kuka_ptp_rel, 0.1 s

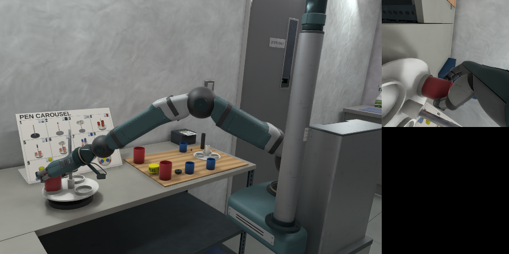R joints -51 55 69 -6 -65, 586 608 105, 79 10 -61, -12 99 0, 50, tips 14 15 124, 21 80 126, 5 81 125. Torso joints 622. Camera -502 788 564, 80 -55 -24, -55 -83 7

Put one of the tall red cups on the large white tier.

PTP_REL {A1 -0.01, A2 -0.03, A3 0.08, A4 -0.06, A5 -0.02}
GRIP(35.7)
